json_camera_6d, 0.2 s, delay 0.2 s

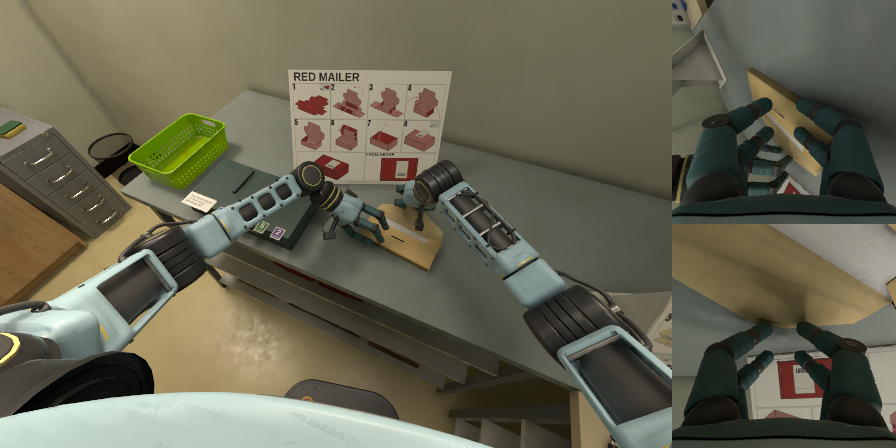R 213 -66 746, 6 8 100, -99 -14 7, 24, tips 18 -19 131, 19 21 131, -19 20 131, -19 -20 131. L 100 23 668, 76 55 35, -52 18 84, 24, tips 19 20 131, 19 -20 131, -19 -19 131, -19 19 131. Base. Head 10 54. Camera 1395, 0 -58 -81
{"right": {"position": [0.213, -0.066, 0.746], "rotation": [-0.141, 0.988, -0.069, -0.988, -0.137, 0.066], "gripper": 0.024, "thumb": [0.018, -0.019, 0.131], "index": [0.019, 0.021, 0.131], "middle": [-0.019, 0.020, 0.131], "ring": [-0.019, -0.020, 0.131]}, "left": {"position": [0.100, 0.023, 0.668], "rotation": [-0.395, 0.818, -0.418, -0.519, 0.177, 0.836], "gripper": 0.024, "thumb": [0.019, 0.020, 0.131], "index": [0.019, -0.020, 0.131], "middle": [-0.019, -0.019, 0.131], "ring": [-0.019, 0.019, 0.131]}, "base": [0.000, 0.000, 0.000], "head": [0.181, 0.949]}

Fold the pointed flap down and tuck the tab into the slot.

{"right": {"position": [0.213, -0.073, 0.738], "rotation": [-0.109, 0.990, -0.084, -0.993, -0.112, -0.027], "gripper": 0.024, "thumb": [0.019, -0.019, 0.131], "index": [0.019, 0.021, 0.132], "middle": [-0.019, 0.020, 0.131], "ring": [-0.019, -0.020, 0.131]}, "left": {"position": [0.100, 0.025, 0.672], "rotation": [-0.394, 0.815, -0.424, -0.523, 0.181, 0.833], "gripper": 0.024, "thumb": [0.019, 0.020, 0.131], "index": [0.019, -0.020, 0.131], "middle": [-0.019, -0.020, 0.131], "ring": [-0.019, 0.038, 0.133]}, "base": [0.000, 0.000, 0.000], "head": [0.181, 0.949]}
